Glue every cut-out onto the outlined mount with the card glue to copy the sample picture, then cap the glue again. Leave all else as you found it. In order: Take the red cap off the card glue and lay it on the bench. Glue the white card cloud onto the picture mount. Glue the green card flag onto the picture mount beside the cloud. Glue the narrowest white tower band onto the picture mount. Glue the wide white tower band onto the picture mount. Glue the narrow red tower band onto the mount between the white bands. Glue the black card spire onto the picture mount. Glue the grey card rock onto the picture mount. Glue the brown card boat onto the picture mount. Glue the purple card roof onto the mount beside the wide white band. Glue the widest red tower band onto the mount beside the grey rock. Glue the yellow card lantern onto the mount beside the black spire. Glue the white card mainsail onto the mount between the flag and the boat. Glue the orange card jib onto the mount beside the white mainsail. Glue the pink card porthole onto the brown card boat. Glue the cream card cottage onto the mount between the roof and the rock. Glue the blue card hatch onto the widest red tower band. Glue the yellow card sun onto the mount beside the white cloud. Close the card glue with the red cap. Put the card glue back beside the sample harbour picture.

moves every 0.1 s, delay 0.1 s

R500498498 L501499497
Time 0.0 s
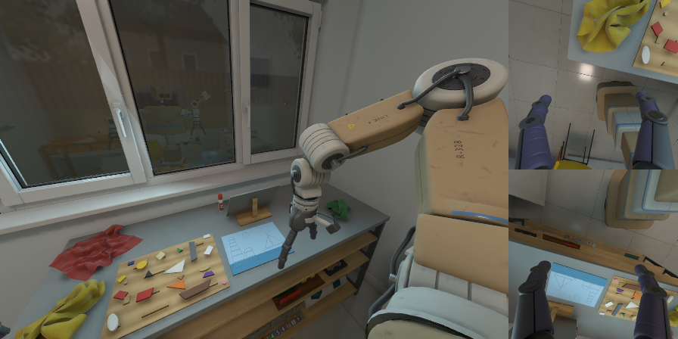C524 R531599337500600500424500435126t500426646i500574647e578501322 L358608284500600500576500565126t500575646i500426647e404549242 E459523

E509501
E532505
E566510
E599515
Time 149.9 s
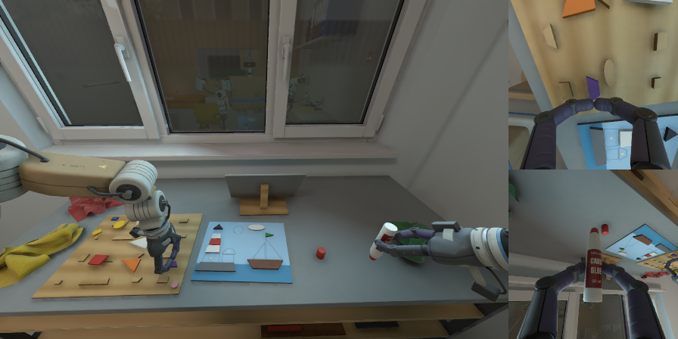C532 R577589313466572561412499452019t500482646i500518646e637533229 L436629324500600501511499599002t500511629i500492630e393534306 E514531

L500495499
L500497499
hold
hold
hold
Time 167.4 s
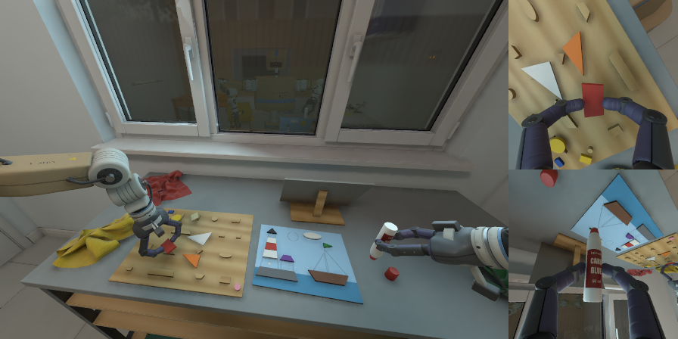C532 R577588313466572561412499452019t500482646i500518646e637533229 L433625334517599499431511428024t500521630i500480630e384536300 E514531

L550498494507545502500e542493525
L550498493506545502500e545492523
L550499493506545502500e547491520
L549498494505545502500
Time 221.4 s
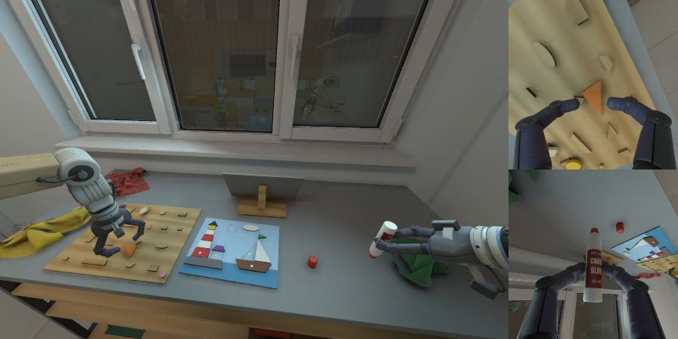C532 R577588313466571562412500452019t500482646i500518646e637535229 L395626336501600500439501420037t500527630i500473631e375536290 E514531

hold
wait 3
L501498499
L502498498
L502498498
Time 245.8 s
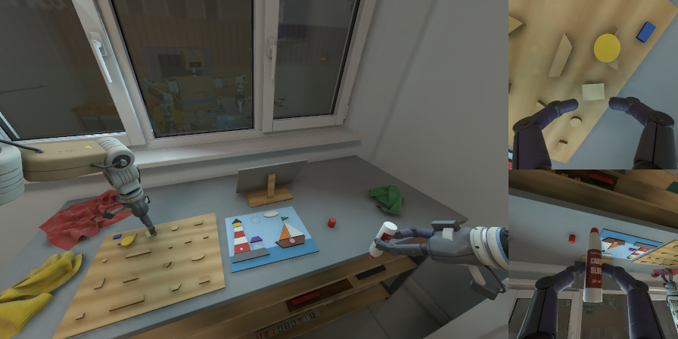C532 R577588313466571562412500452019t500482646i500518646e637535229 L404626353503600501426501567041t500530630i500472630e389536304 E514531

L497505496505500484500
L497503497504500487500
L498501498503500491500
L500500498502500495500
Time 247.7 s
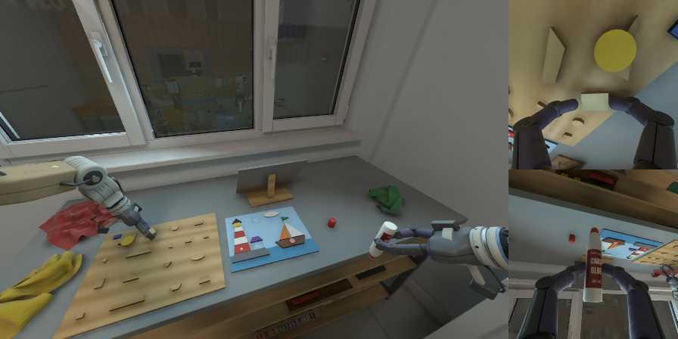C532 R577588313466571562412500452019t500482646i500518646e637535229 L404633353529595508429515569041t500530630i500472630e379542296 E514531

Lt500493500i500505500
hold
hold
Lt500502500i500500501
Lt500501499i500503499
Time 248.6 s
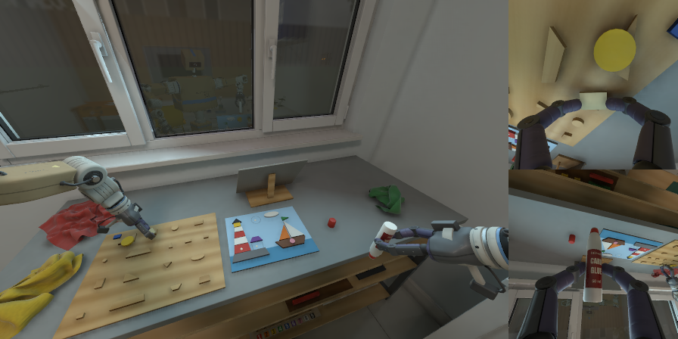C532 R577588313466571562412500452019t500482646i500518646e637535229 L404633353529595508429515569032t500525629i500476630e379542296 E514531

Lt500497499i500505499
hold
L499493498501501501500
L498483497501504501500
L508478496503512503500
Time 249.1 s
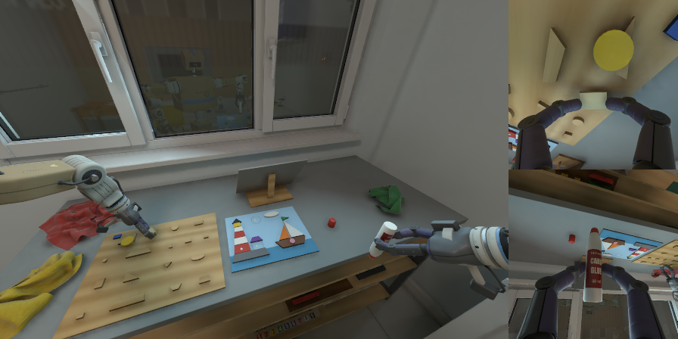C532 R577588313466571562412500452019t500482646i500518646e637535229 L404631352528596509430514569032t500525630i500477630e379542296 E514531

L527480496505522505500t500496499i500506498
L544486496506528506500
L553491495506531507500e520487518
L555496493506532507500
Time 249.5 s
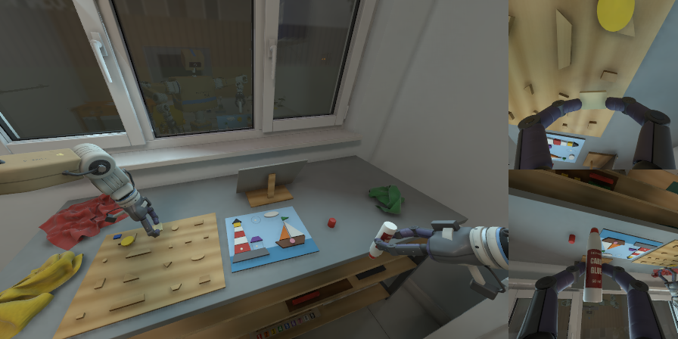C532 R577588314466571562412500452019t500482646i500518646e637535229 L417625351524597507455504589031t500525630i500477630e381538297 E514531

L555497493506532506500
L554498493505532506500
L554499492504532506500
L555499492503532505500
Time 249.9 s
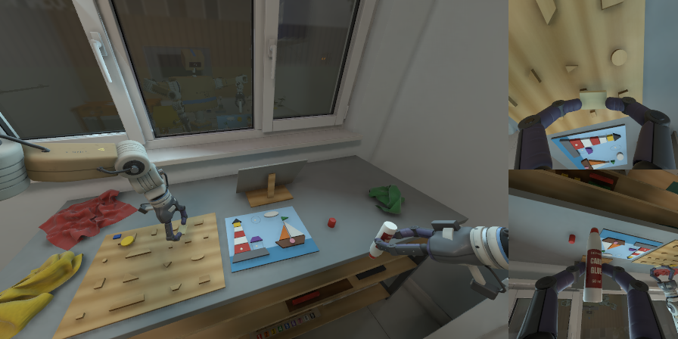C532 R577588313466571562412500452019t500482646i500518646e637535229 L439624348517598505501494600031t500525630i500477630e392533306 E514531

L556499492503532505500e549490520
L555498493503532505500
L554498493503532505500
L553499493502531505500
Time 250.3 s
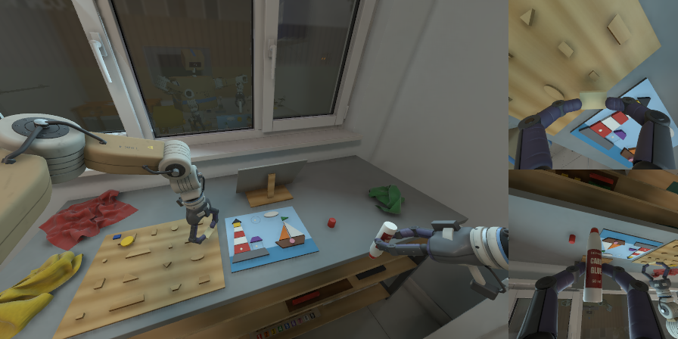C532 R577588313466571562412500452019t500482646i500518646e637535229 L463624345510599503548492587031t500525630i500477630e412530314 E514531

L553499493502531504500
L554499493501532504500
L554500492500533504500
L550503493500530504500
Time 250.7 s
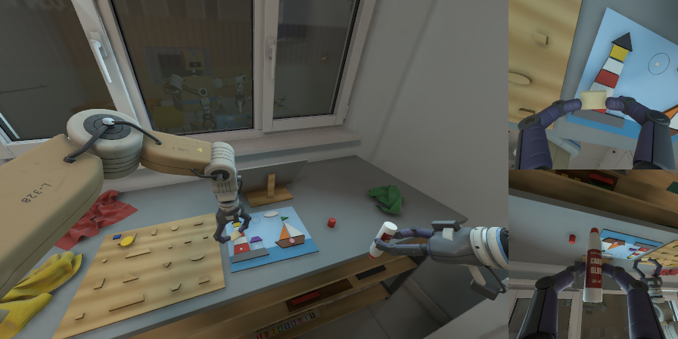C532 R577588313466571562412500452019t500482646i500518646e636535229 L488625342503600500586497551031t500525630i500477630e444529315 E514531

L543506494500527503500
L529508496500519502500
L515511497501510501500
L504511498501503500500
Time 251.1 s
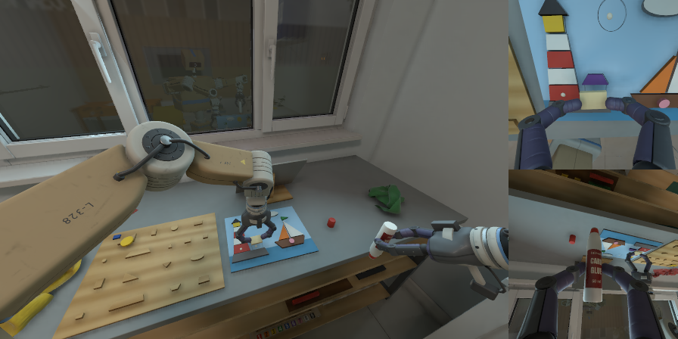C532 R577588313466571562412500452019t500482646i500518646e636535229 L501628341499600499597501525031t500525630i500477630e460532311 E514531

L500507499
hold
hold
L498499499
hold
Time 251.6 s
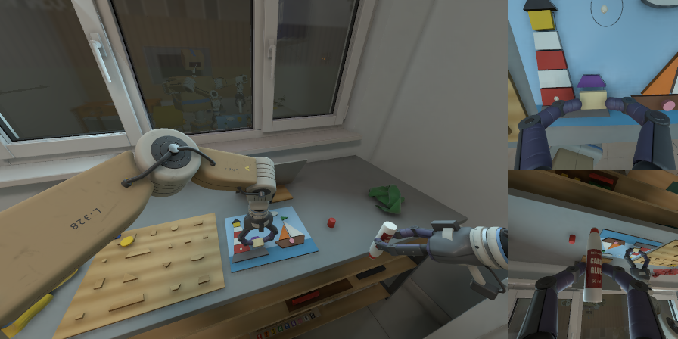C532 R577588313466571562412500452019t500482646i500518646e636535229 L502631340499600500597501524031t500525630i500477630e462535310 E514531

hold
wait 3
L497498499
hold
hold
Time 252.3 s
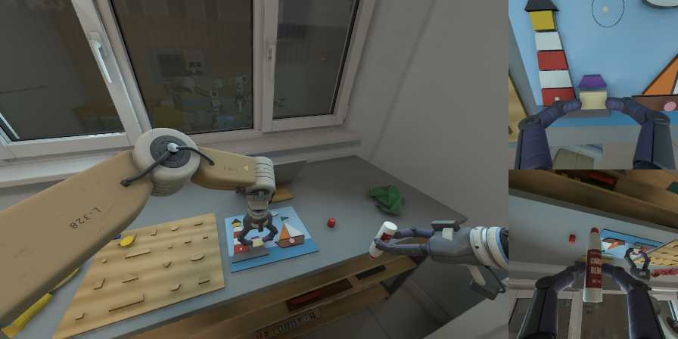C532 R577588313466571562412500452019t500482646i500518646e636535229 L502631341499600500597501524031t500525630i500477630e462535310 E514531

hold
L498501498500501500500
L498503498
L498504499e502510501
L499504499e502512501
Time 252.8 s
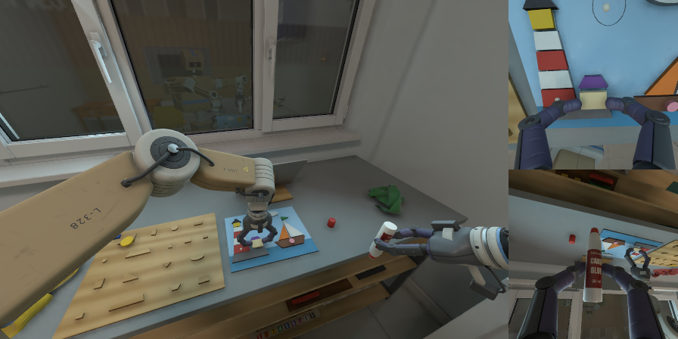C532 R577588313466571562412500452019t500482646i500518646e636535229 L502632340499600500597501523031t500525630i500477630e461535310 E514531

L498503499e502509500
L498501499i500504499e502506500
Lt500499500i500501500
L499500498t500501500i500499500
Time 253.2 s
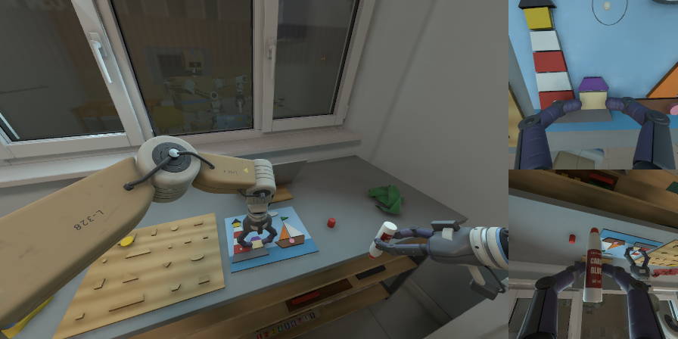C532 R577588313466571562412500452019t500482646i500518646e636535229 L502633341499600500597501523031t500524630i500476631e461538311 E514531

Lt500504500i500497500
hold
Li500497500
hold
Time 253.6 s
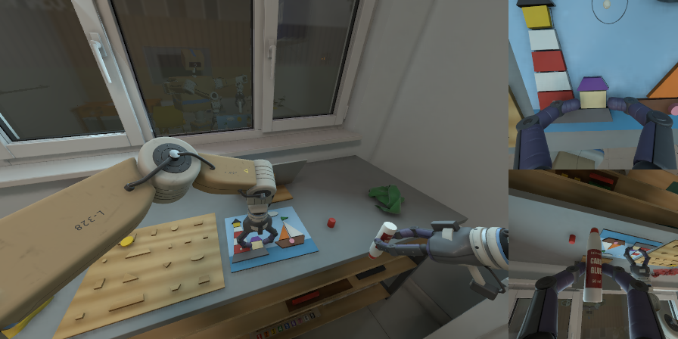C532 R577588313466571562412500452019t500482646i500518646e636535229 L502634340499600500597501523038t500528630i500474631e461539311 E514531

hold
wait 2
L497487499500498500500
L493477499500495500500t500493500i500506500
L478476500500490500500i500510500
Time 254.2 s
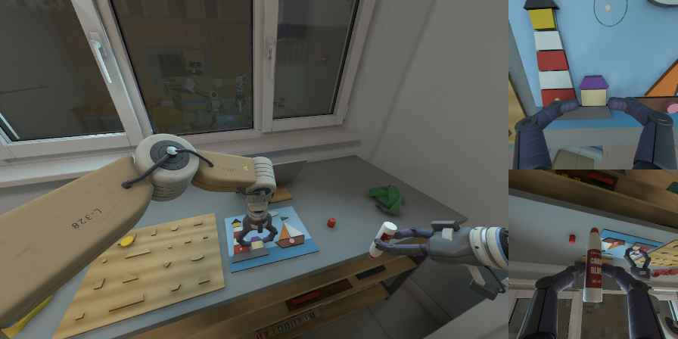C532 R577588313466571562412500452019t500482646i500518646e636535229 L501630340499600500597501525038t500528630i500473631e461538311 E514531

L461481501500484500500i500505500
L449489502500481499500i500505500
L445495502500481500500t500499500i500503500
L443498503499480500500t500499500
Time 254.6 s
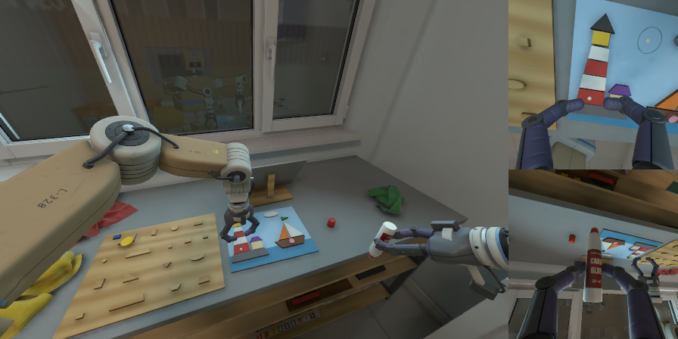C532 R577588313466571562412500452019t500482646i500518646e636535229 L485624342500600501589500546024t500521630i500480631e445531315 E514531

L444499503499480500500t500497500
L445499502500481500500t500500499i500502499
L443499502500480501500t500498499i500506498
L444499502500481500500t500500499i500502500
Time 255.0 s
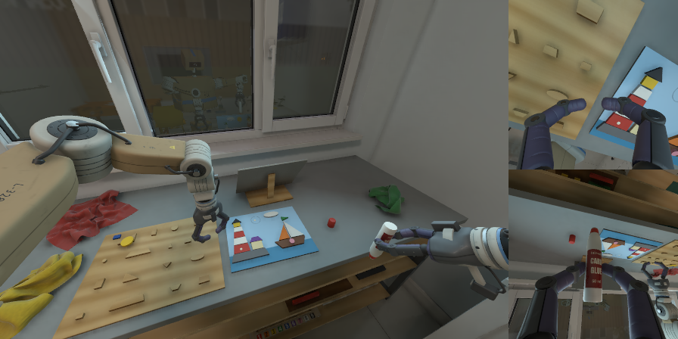C532 R577588313466571562412500452019t500482646i500518646e637535229 L462624343500600501572499570020t500520630i500483630e423531316 E514531

L444499503500481500500t500497499i500504498
L445499503500481500500t500498501i500497501
L444499503499480501500t500499501
L445499502500480501500e471501486
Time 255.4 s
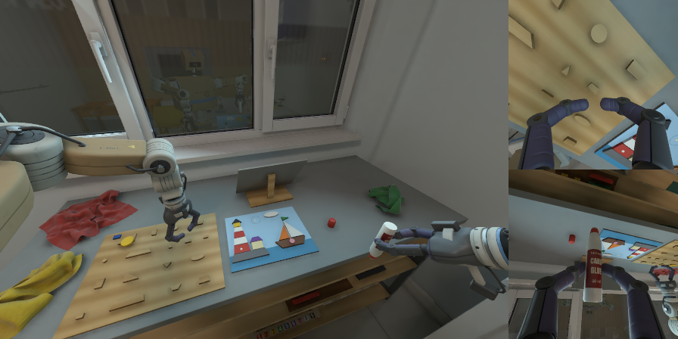C532 R577588313466571562412500452019t500482646i500518646e637535229 L438624345500600500549500587015t500517629i500485630e404532311 E514531

L445499502500480500500e473501485
L444499503500480500500
L445499503500481500500
L445499502500481501500
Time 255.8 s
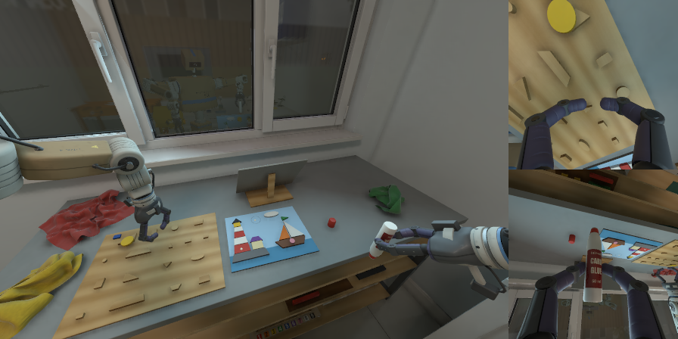C532 R577588313466571562412500452019t500482646i500518646e637535229 L415624347501600500521500598018t500518630i500483630e391533304 E514531

L444498502500480501500
L445499503501480501500
L446500503501481501500
L452502502500482501500
